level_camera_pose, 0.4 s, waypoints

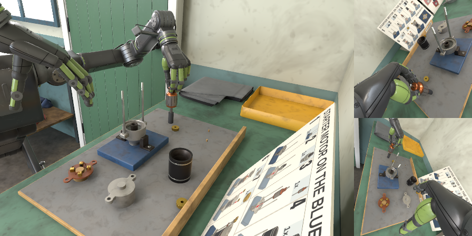R -217 185 410, 0 100 0, 91 0 41, 96, tips 15 -12 123, 21 106 124, 4 106 125, -13 107 122, -28 104 102. L -3 281 774, 1 100 0, -49 0 87, 18, tips 15 -30 125, 24 -61 126, 6 -64 126, -10 -40 66, -21 -39 60. Base. Camera 427, 2 46 89, 100 -5 0
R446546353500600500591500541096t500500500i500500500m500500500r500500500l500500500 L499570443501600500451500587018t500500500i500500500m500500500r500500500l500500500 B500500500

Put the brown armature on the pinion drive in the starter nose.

L499570443501600500451500587000t502477493i498510496m499512495r500500495l501499495
